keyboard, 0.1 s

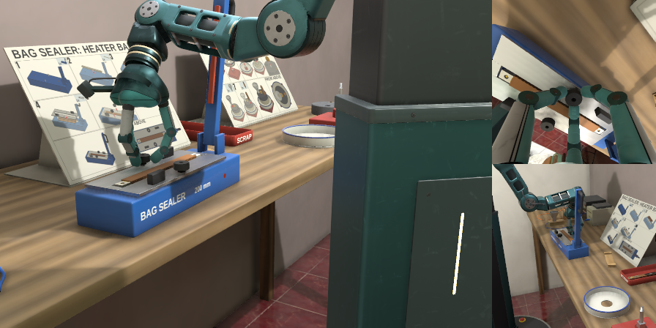R -185 242 963, -1 100 0, 33 0 94, 27, tips 0 -21 152, 19 11 153, -19 11 152. Base. Camera 326, 0 26 97, 100 0 0

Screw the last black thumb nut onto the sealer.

> x4 thumb 0 1 0 index -2 -1 -1 middle 2 -1 -1
